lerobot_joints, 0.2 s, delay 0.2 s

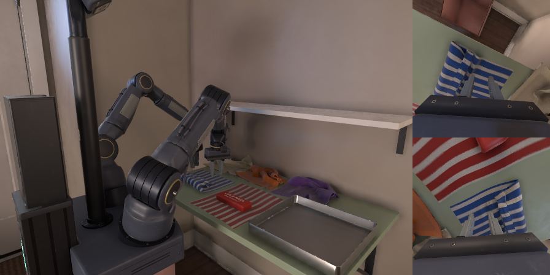R joints -25 63 8 65 -25 62 -27, 544 78 60, 1 6 -100, -94 35 1, 32. L joints 1 42 -5 84 -16 53 -64, 543 243 59, 1 -6 -100, 94 35 -1, 31. Torso joints 459. Base. Camera -248 -771 489, 64 74 -22, 76 -65 -1
{"right_j1.pos": -25.2, "right_j2.pos": 63.5, "right_j3.pos": 7.7, "right_j4.pos": 64.8, "right_j5.pos": -24.6, "right_j6.pos": 61.9, "right_j7.pos": -26.9, "right_grip.pos": 29, "left_j1.pos": 0.6, "left_j2.pos": 42.0, "left_j3.pos": -5.2, "left_j4.pos": 83.9, "left_j5.pos": -16.4, "left_j6.pos": 53.1, "left_j7.pos": -64.0, "left_grip.pos": 28, "t1.pos": 459.2, "forward.pos": 0.0, "left.pos": 0.0, "turn_left.pos": 0.0}

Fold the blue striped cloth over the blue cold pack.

{"right_j1.pos": -25.2, "right_j2.pos": 67.4, "right_j3.pos": 4.2, "right_j4.pos": 55.4, "right_j5.pos": -23.0, "right_j6.pos": 67.9, "right_j7.pos": -19.6, "right_grip.pos": 29, "left_j1.pos": -1.4, "left_j2.pos": 47.0, "left_j3.pos": -9.1, "left_j4.pos": 74.6, "left_j5.pos": -15.5, "left_j6.pos": 57.7, "left_j7.pos": -53.8, "left_grip.pos": 32, "t1.pos": 459.2, "forward.pos": 0.0, "left.pos": -0.2, "turn_left.pos": 0.0}
